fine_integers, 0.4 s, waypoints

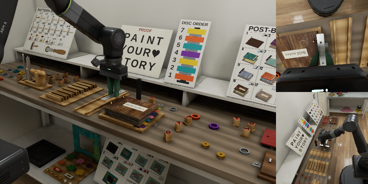R 545 -192 81, 0 0 -100, 16 99 0, 21. Base. Camera -243 -716 462, 82 43 -37, 47 -88 2
54454,-19155,8077,2497,31301,19,2081,0,0,0

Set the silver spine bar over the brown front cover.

54026,-19458,7951,1584,31369,17,0,-9,13,0
